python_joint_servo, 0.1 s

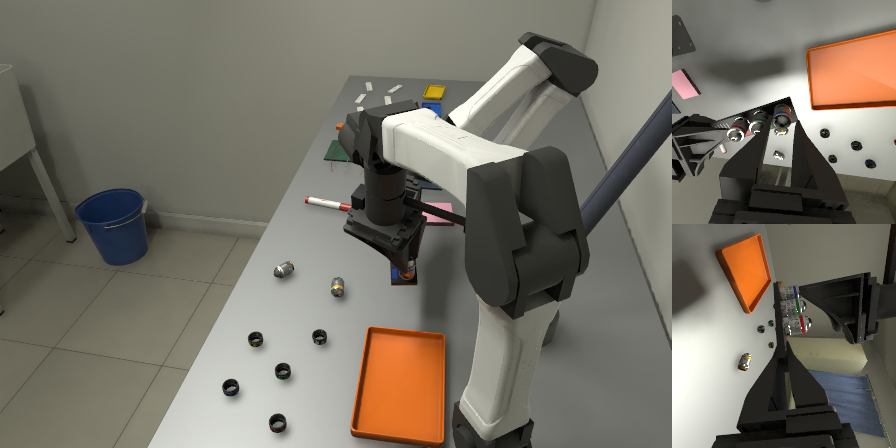R joints 20 -30 165 -23 37 66, 222 -69 133, 25 94 -23, -4 24 97, 7. L joints 53 1 97 70 83 33, 197 39 152, 3 -24 -97, 36 91 -22, 31. Camera 153 681 687, 19 -79 -59, -98 -22 -3
right.servo_j([0.355, -0.521, 2.873, -0.394, 0.649, 1.158])
right.gripper.move(0.007)
left.servo_j([0.932, 0.020, 1.690, 1.217, 1.445, 0.582])
left.gripper.move(0.031)

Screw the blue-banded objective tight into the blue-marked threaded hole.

right.gripper.move(0.000)
left.servo_j([0.892, -0.022, 1.745, 1.210, 1.439, 0.955])
